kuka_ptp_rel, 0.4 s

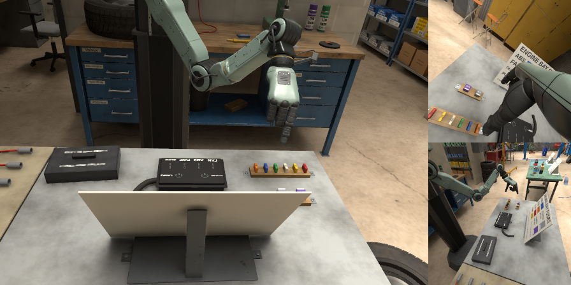R joints -52 40 95 -30 -107 36, 544 464 220, 0 0 -100, 100 0 0, 81, tips 20 -13 148, 20 121 150, 8 52 90, -14 48 80. Torso joints 662. Camera 1318 279 665, -83 0 -56, -5 100 7

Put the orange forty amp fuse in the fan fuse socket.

PTP_REL {A1 -0.34, A2 -6.63, A3 4.43, A4 1.11, A5 2.43, A6 0.04}
GRIP(58.9)
SET_thumb({thumb_x 0.3, thumb_y 14.2, thumb_z 0.6})
SET_index({index_x 0.1, index_y -14.4, index_z 0.3})
